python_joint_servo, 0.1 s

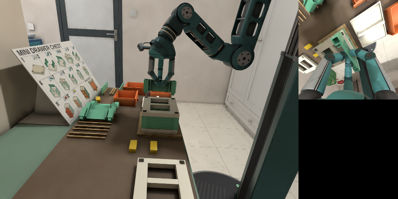R joints -28 -3 130 15 -89 162, 343 173 159, 0 1 -100, -62 -78 -1, 0, tips 0 -5 153, 10 6 151, -6 3 151. Torso joints 738. Base. Camera 138 769 345, 35 -86 -38, -92 -40 5
arm.servo_j([-0.490, -0.048, 2.266, 0.264, -1.559, 2.819])
arm.gripper.move(0.000)
arm.move_thumb(0.000, -0.005, 0.153)
arm.move_index(0.010, 0.006, 0.151)
arm.move_middle(-0.006, 0.003, 0.151)
torso.move(0.738)
base.move(0.000, 0.000, 0.000)

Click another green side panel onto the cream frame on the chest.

arm.servo_j([-0.484, -0.069, 2.255, 0.267, -1.537, 2.806])
arm.gripper.move(0.031)
arm.move_thumb(0.000, 0.021, 0.134)
arm.move_index(-0.019, -0.011, 0.127)
arm.move_middle(0.023, -0.013, 0.125)
